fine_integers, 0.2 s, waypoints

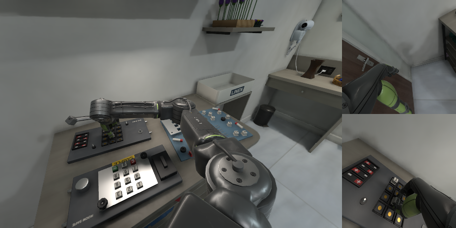R 574 -263 43, 0 0 -100, 86 -51 0, 5, tips 15 32 124, 16 60 125, 7 45 62, -10 43 56, -22 41 51. L 385 445 226, 0 0 -100, -100 0 0, 96, tips 15 12 123, 21 -106 124, 4 -106 125, -13 -107 122, -28 -104 102. Base. Head -54 35. Camera 71 -70 477, 48 -66 -58, -81 -58 0
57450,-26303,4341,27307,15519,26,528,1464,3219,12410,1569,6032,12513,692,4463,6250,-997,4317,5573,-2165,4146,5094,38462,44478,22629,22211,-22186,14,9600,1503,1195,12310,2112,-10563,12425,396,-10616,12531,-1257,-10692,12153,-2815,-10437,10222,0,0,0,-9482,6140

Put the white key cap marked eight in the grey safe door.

57438,-26279,4073,27314,15560,10,301,1464,3118,12410,1570,5928,12512,684,4432,6332,-1028,4263,5591,-2125,4144,5097,38589,44521,22555,22207,-22197,2,9600,1502,1195,12310,2112,-10563,12425,396,-10616,12531,-1257,-10692,12153,-2815,-10437,10222,9,57,2,-9474,6141
